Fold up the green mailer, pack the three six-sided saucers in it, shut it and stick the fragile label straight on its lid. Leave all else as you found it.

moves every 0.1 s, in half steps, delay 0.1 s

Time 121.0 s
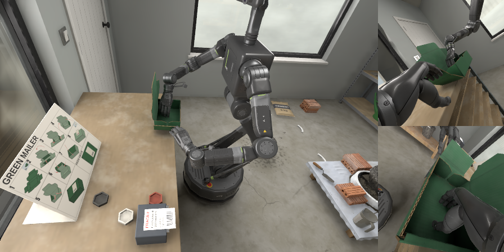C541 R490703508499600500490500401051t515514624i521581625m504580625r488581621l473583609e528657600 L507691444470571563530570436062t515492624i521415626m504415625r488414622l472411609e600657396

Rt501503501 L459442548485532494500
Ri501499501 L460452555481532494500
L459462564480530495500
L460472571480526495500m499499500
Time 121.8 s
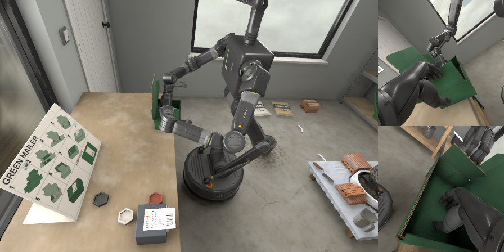C541 R490703508499600500490500401051t515514625i521580626m504580625r488581621l473583609e527657600 L493682470497590544507545411061t515492624i521417626m504414625r488414622l472411609e565655401

Rt500502500 L488536537482500499500
L494514515
L498502503499500502500
Li500501500m499499500
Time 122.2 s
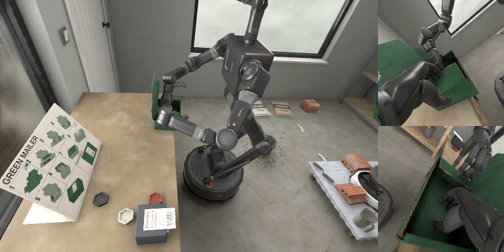C541 R490703508499600500490500401051t515514625i522580626m504580625r488581621l473583609e527657600 L492687474497593537507537407062t515492624i521414626m505415625r488414622l472411609e561656404

hold
Rt500502499i500500499 L496508507494502499500t500495500i500504500m500505500r500505500l500503500
L489520515485504498500i500504500m500505500l500503500e474492509
L487530518478506499500t499495500i500504500m500505500r500505500l500502500
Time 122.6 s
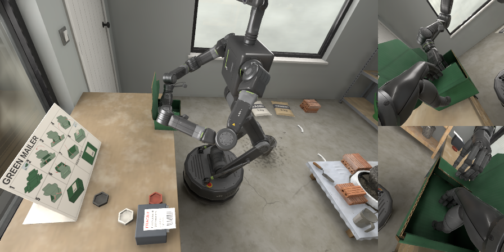C541 R490704508499600500490500401052t515513624i521581625m504580625r488581621l473583609e528657600 L491689475498594533505533406056t516489624i521417626m504418625r488417622l473416611e559655405

Rt500502500 L491532511473502499500t499496500i500505500m500505500r500505500l500498499
Ri499499501 L497528505473500499500t500496500i500505500m500505500r500505500l499497498
Rt500502501 L500524500476500498500t500501500i500505500m500499500r500505500l499496498
Rm499501501 L499522497480500498500i500505500r500505500l499492498
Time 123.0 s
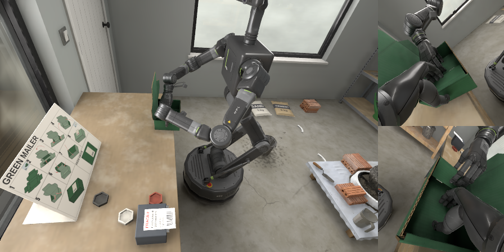C541 R490704508499600499490499401052t515513624i521580625m504580625r488581621l473583609e528657600 L490694476499598518504518402048t515485624i521422626m504423625r488422622l473418611e555654406

L500518496487500499500i500502500r500505500
L500516496491500500500t501492499i500504499m500503500
L498516495493500501500
Rt501501501 L498514495494500499500
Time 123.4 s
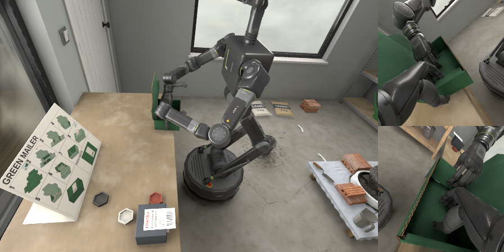C541 R490703508499600499490499401051t514514624i520580626m504580625r488581621l473583609e528657600 L490698475500600509504509400045t515484624i521426625m504422625r488427622l473410609e554653407

Ri501500500m501500500 L498512495496500500500t500495500i500503500m500503500r500501500
L498510495496500500500m500503500
L499510493t500497500i500503500r500501500
L499506493t500497500i500503500m500503500r500501500
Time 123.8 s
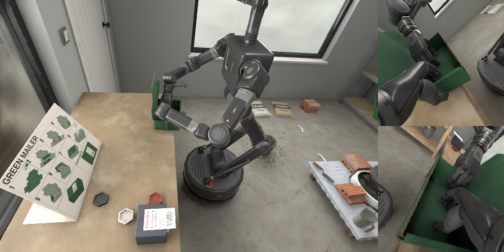C541 R490703508499600500490500401051t515514625i521580626m504580625r488581621l473583609e527657600 L490700473500600505504505400035t516477624i521428625m504426625r488428622l473410609e554653407

L498504495t500497500i500504500
Rm499500500 L498502495502500501500t500497500i500504500m500502500r500501500
Rt501500500 L498500495506500501500t500496500i500505500m500503500r500502500
Ri500499500 L498498492509500500500t500495499i500506499m500503500
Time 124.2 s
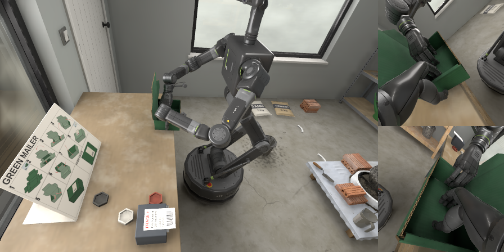C541 R490703508499600500490500401051t515514625i521580625m504580625r488581621l473583609e527657600 L490701472499600507504507400029t516473624i521430625m504428625r488429622l473410609e555654407

L498496492512500500500t500494499i500507499m500504500r500502499
L498494492513500501500t500493498i500508498m500505499r500502499
L499492490518500501500t500494498i500509498m500505499
L499492493516500500500t500493498i500510498m500505499
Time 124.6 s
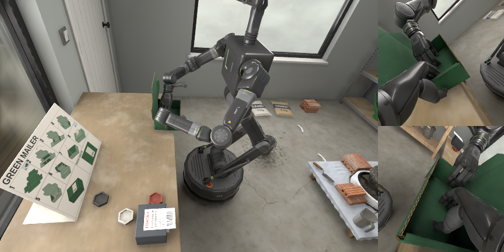C541 R490703508499600499490499401051t515514624i521580625m504580625r488581621l473583609e528657600 L490700471499598517504517402021t516467622i521431625m504430625r488430621l473410609e557655406

hold
Rt501500501 L498498499496500500500t501493498i499511497m500506498r500502500l500501500
Rm500501500 L497500501486500501500t501492498i499512497m500507498
L497502501484500500500t501490497
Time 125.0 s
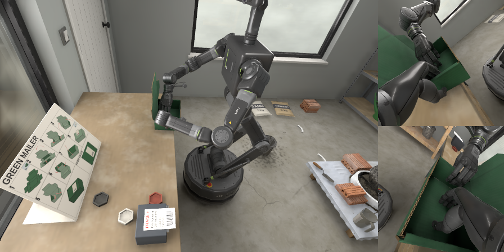C541 R490703508499600500490500401051t515514625i521580625m504580625r488581621l473583609e527657600 L490700472499599517504517401020t516466622i521432625m504431625r488431621l473411609e557654406

L498502499t501489497i499512497r500502500l500502500
Rt501499500 Lt501487496
Rt501498500m500499500 Lt501486495i500513497r500502500
Ri499499500 Lt501485495m500506498r500503499l500502500
L498502496503498499500t502484494i500514496m500507498
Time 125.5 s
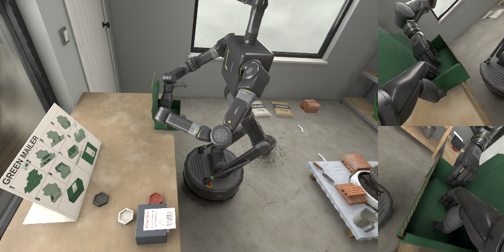C541 R490703508499600500490500401051t515514624i521580625m504580625r488581621l473583609e527657600 L490700472499599513504513401019t516466623i521433625m504432625r488432621l473413609e556654406

L499500493512498500500t502483494i499515496
L499496490518500501500t502481493i499516495m500509497l500502500
Ri500501500m501500500 L499494490520500502500
L498492492516500500500t502480492i499518494m500510496
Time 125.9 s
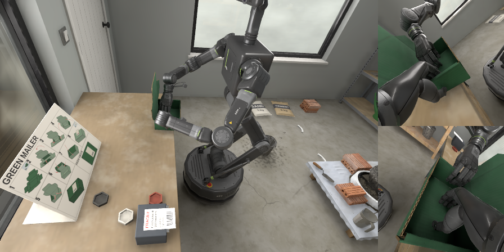C541 R490703508499600499490499400051t515514624i521580625m504580625r488581621l473583609e527657600 L490700471499598522504522403018t516465622i521433626m504432625r487432621l473416609e558655406

Lt502480492i499519494m501511497r500504499l500502500
L498494499497500501500t502480492i499519494m501510497
L498494503488500500500t503479491i499518494m501510497r500504499l500502500
L497496505481500501500t503477490i499518494l500502500
